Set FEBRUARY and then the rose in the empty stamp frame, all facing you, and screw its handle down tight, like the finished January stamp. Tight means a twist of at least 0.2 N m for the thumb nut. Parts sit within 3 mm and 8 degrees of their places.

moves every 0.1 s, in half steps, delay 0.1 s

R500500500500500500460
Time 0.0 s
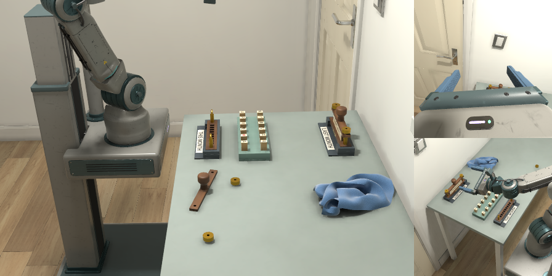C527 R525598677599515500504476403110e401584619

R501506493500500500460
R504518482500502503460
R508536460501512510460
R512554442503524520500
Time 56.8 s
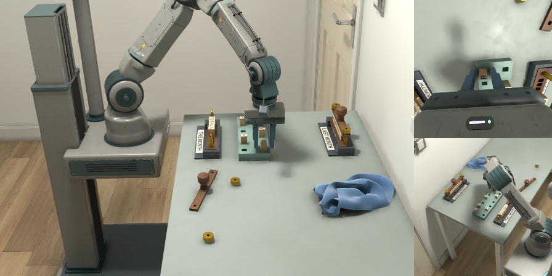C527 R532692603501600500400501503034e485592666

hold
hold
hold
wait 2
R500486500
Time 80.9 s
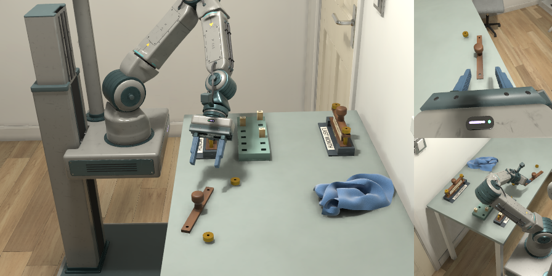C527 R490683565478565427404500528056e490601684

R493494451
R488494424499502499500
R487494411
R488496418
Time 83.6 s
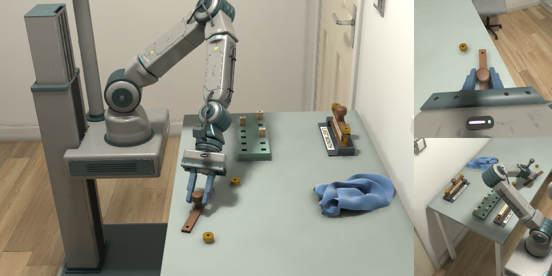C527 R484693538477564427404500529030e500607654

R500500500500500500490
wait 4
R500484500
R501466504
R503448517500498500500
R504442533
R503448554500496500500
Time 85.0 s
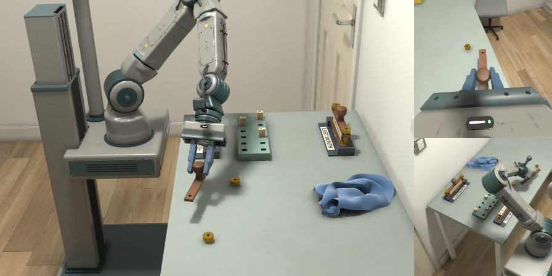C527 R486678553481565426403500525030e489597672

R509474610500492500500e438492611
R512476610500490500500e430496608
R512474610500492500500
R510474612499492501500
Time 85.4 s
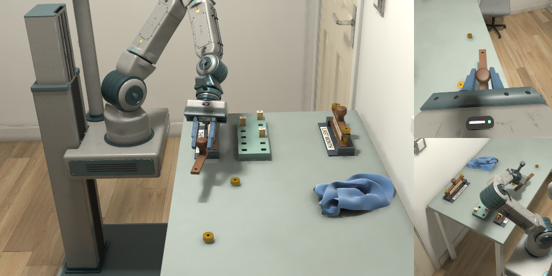C527 R489673575486564425402500518030e477594694

R509474610500492503500
R512474610501490501500e404514585
R512474610500492500500e401518577
R512474610500492500500e400524570
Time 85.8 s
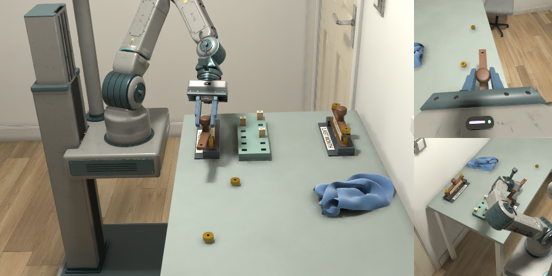C527 R491668597491565424401500512030e458595713

R510476606500492500500
R510488592500492500500
R509504573500492500500
R507526552
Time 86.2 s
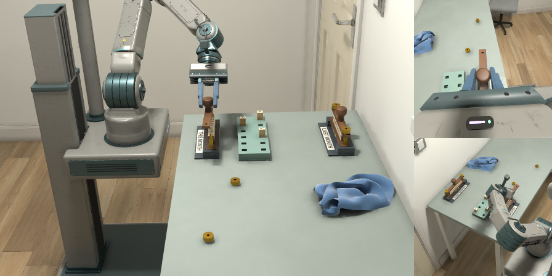C527 R493664619496565424400500505030e439600726

R506542537500496500500
R504546521
R501540510
R500524503
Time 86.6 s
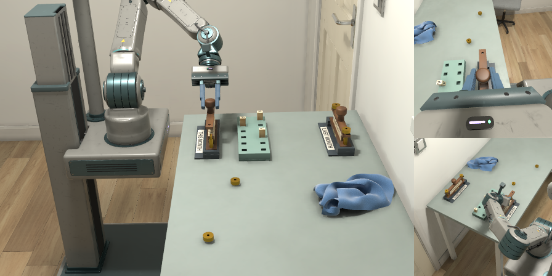C527 R495671627498564423400500502030e436604730

R500510500
hold
hold
hold
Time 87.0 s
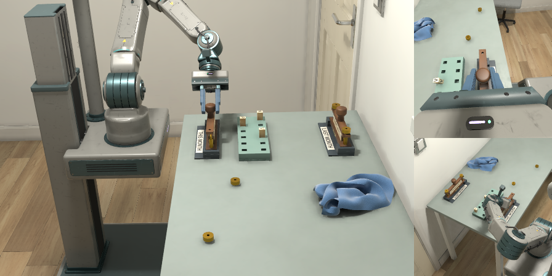C527 R495674627498565424400500502030e437604730

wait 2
R501502501
R501504504500498500500
R501508504
R500510503
R500512500
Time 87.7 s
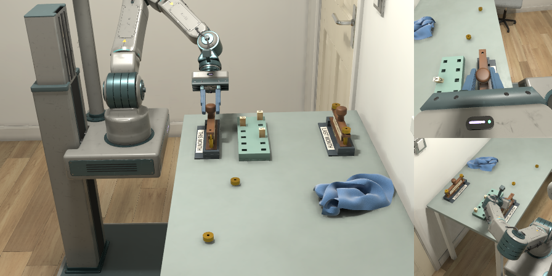C527 R495675628499565424400500501030e437604730

R501512499e508504503
R501512499503498500500e508504503
R500512500e506504503
R500512500500500500500e506502503
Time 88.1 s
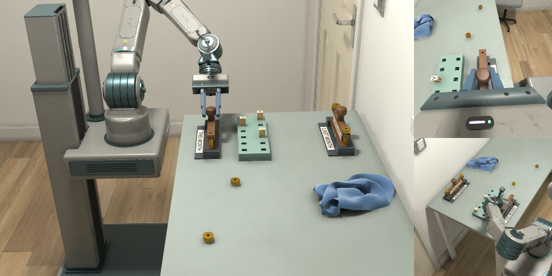C527 R495677628499565424400500501030e439605731

R500500500500500500500
hold
hold
hold
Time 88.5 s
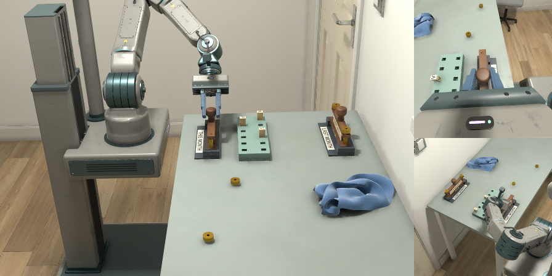C527 R495678628500565424400500501030e439605730

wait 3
R500498500
R501496501499502499500
R501500501
R500506500
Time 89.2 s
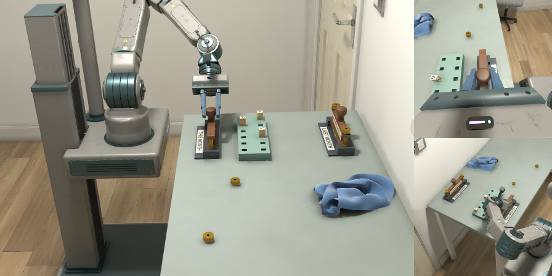C527 R495678628499565424400500501030e439605730

R500512500
R500512500500500500500
R500510500
R500500500
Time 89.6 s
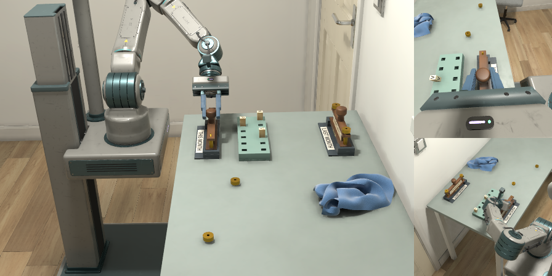C527 R495679628499565424400501502030e440606731

hold
hold
hold
hold
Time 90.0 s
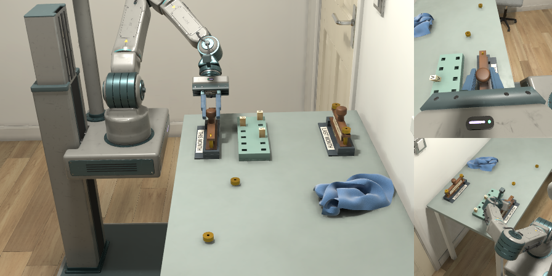C527 R495679628499565424400500501030e440606731

hold
R500500500500500500520
hold
hold
hold
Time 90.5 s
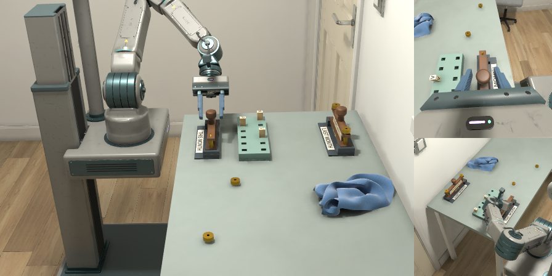C527 R495679628499565424400500501050e440606731

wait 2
R500486497500500500496
R500472494
R498466482501502501500
R498474467503506500500
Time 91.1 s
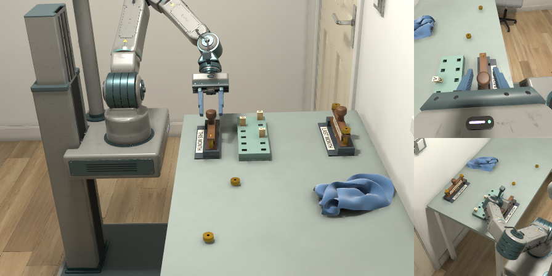C527 R495675627499565424400500501046e438605730

R497488446507516499500
R494502426511528500500
R492514408518544498500e623470422
R491520398523556494500
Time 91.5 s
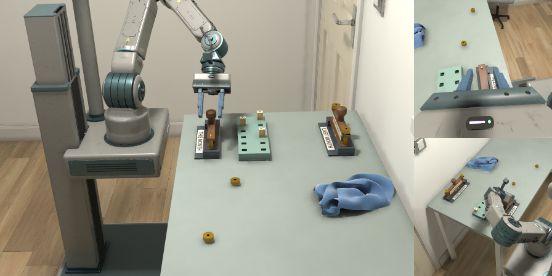C527 R494673615489569429401500516046e447599723

R490520397523560491500
R491518398524560490500
R492518400521560487500e604494364
R494520398521562484500e595506361
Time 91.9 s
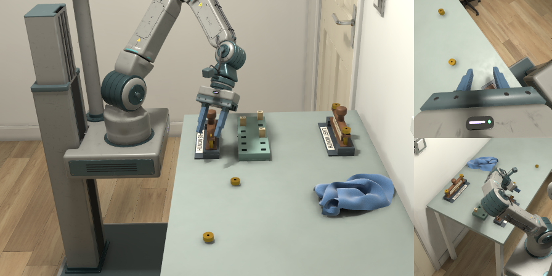C527 R492677595468581451416500555046e473594699

R495520397518562482500e584518358
R497518395517562480500e569522354
R498518394515562479500e554530354
R501518394513562476500e543534354
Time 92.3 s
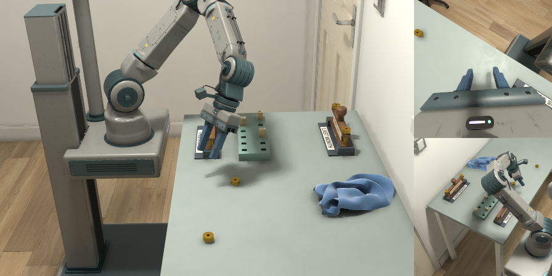C527 R491681574462590477447499585046e490597671

R499520393508562475500e530540358
R501518391506562475500e516542361
R502518390504562473500e504546366
R504516388501562473500e494546370
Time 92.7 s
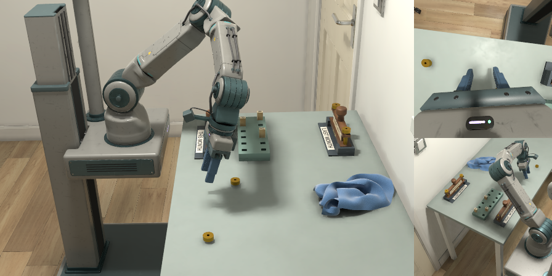C527 R491685552473596497488499599046e497605642

R504518388498562473500e485546378
R504518388496562473500e477546387
R502516387493558476500e473548397
R502516390491552480500
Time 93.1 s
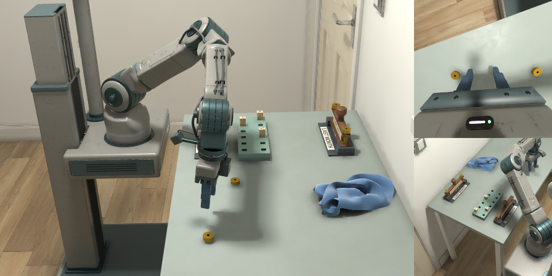C527 R492688530492600504530498595046e494615617

R504516408491538486500
R501518434494522492500
R501520462
R500524480499502499500
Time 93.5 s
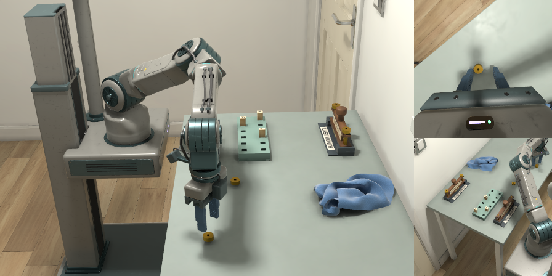C527 R492692513501600501551498586046e488624601

R500518492
hold
hold
R501500501
hold
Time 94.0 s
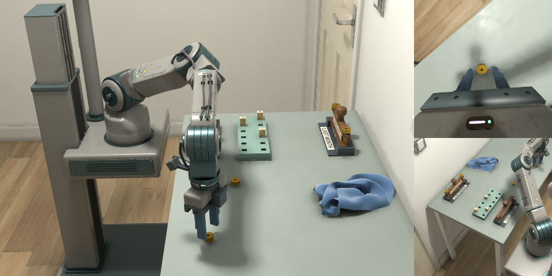C527 R492695511501600501551498586046e487626598

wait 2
R500508497
R499516496
R499524496
R500526500
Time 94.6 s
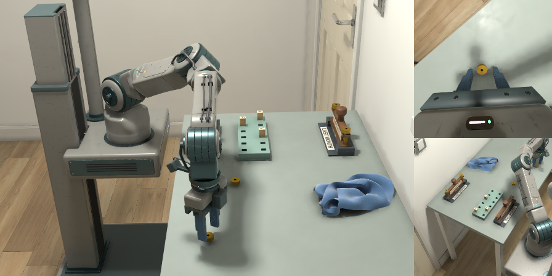C527 R492696511501600501551499586046e487627598

R501520501
R501510501
R500504500
R500502500500500500460
